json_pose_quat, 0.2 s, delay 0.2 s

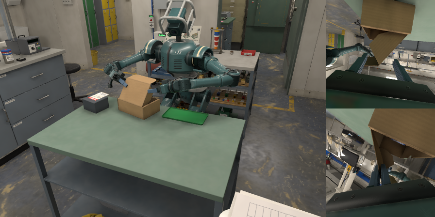R 512 -48 155, 19 94 -28, -79 -2 -61, 6. L 491 158 170, 4 -94 -33, 99 1 10, 72. Base. Camera 1467 1010 706, -69 -56 -45, -62 78 -3
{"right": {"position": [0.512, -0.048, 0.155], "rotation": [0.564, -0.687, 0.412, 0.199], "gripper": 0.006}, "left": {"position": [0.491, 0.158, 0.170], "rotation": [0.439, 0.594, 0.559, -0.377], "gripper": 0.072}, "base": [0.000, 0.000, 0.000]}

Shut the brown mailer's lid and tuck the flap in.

{"right": {"rotation": [0.566, -0.686, 0.411, 0.200], "gripper": 0.000}, "left": {"position": [0.486, 0.150, 0.194], "rotation": [0.304, 0.488, 0.641, -0.508], "gripper": 0.081}}
